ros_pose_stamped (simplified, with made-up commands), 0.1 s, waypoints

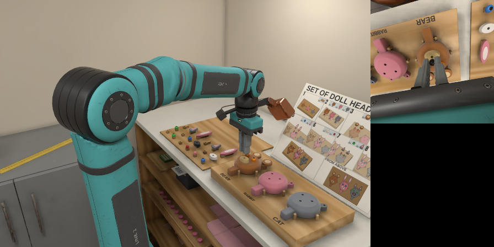R 470 260 123, 0 0 -100, -18 98 0, 11. Base. Camera -10 -617 666, 28 87 -41, 95 -32 -3
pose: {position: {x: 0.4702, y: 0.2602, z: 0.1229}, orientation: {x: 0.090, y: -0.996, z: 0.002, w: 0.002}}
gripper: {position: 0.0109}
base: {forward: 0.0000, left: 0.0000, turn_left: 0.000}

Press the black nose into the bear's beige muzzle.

pose: {position: {x: 0.4704, y: 0.2599, z: 0.1202}, orientation: {x: 0.087, y: -0.996, z: 0.002, w: 0.000}}
gripper: {position: 0.0075}
base: {forward: 0.0002, left: 0.0002, turn_left: 0.000}
